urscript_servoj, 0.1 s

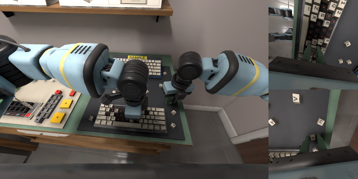R joints 112 42 -84 113 83 -92 63, 467 -176 21, -1 0 -100, 14 -99 0, 25. L joints 126 15 -96 114 91 -84 5, 386 1 49, 1 0 -100, 100 -7 1, 17. Torso joints 335. Base. Head 0 51. Camera 213 0 429, 62 0 -78, 0 -100 0
servoj([1.9502, 0.7414, -1.4703, 1.9786, 1.4501, -1.6083, 1.0915]) # right
rq_move(196) # right
servoj([2.2006, 0.2553, -1.6703, 1.9970, 1.5935, -1.4698, 0.0922]) # left
rq_move(215) # left
set_torso([0.335])
set_base([0.000, 0.000, 0.0000])
set_head([0.0015, 0.8976])

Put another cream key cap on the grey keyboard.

servoj([1.9470, 0.7418, -1.4714, 1.9789, 1.4468, -1.6053, 1.0911]) # right
rq_move(224) # left
